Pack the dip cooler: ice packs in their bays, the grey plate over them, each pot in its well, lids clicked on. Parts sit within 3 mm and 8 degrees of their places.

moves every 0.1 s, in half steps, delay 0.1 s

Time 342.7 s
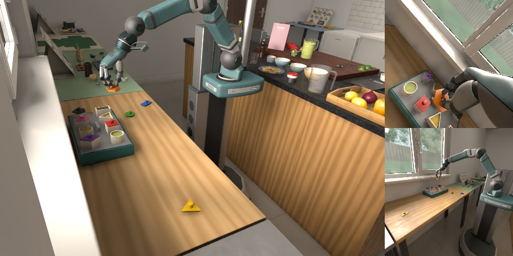C529 R428600509500600500420500439008t515534624i524557625m506558625e518527582

R449558466500500503500
R443566461498500504500
R441570459t499507499m500496499
R440572460t499507498m500496498
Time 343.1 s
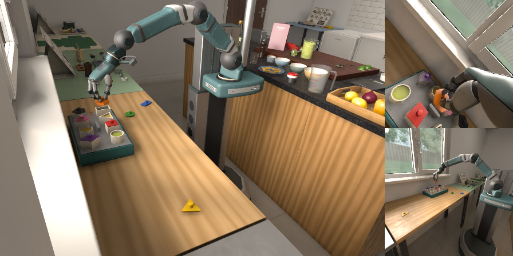C529 R417613502499600500420499439008t515534624i524557625m506558625e508538576

R444570462498500504500t500508498i499496499
R453562468
R465552477
R476544485
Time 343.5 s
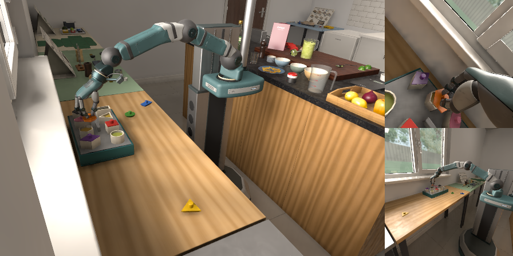C529 R406627495498600499421498439008t515534624i523557626m506558625e498556568

R486536491
R494520495t500507498
Rt500505499i500497499m500497499
R500500500498500501500
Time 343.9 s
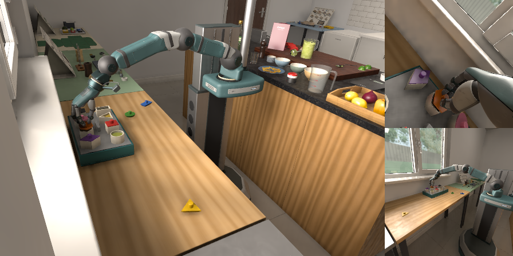C529 R403633493497600499421497439008t515534624i523557626m506558625e495565566

hold
Rt500506498
hold
hold
